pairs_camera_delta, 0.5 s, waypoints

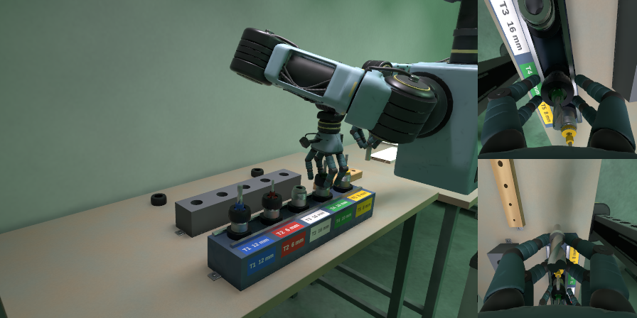R 399 -46 1104, -2 95 30, 66 24 -71, 17, tips 19 -16 131, 19 17 131, -19 5 127, -19 -6 127. L 237 53 985, -2 95 31, -47 -28 84, 49, tips 19 32 131, 19 -33 131, -19 -32 130, -19 32 131. Base. Camera 490, 2 -95 -31

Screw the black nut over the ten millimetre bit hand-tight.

R: position x=+0 y=+0 z=+0 grip=-15 thumb thumb_x=+0 thumb_y=+15 thumb_z=-5 index index_x=+0 index_y=-25 index_z=-13 middle middle_x=+0 middle_y=-12 middle_z=-7 ring ring_x=+0 ring_y=+13 ring_z=-7 | L: position x=-1 y=+0 z=+0 rotation rx=+1.4 ry=-69.0 rz=-22.1 grip=-19 thumb thumb_x=-1 thumb_y=-12 thumb_z=+0 index index_x=+0 index_y=+12 index_z=+0 middle middle_x=+0 middle_y=+11 middle_z=+0 ring ring_x=+0 ring_y=-12 ring_z=+0
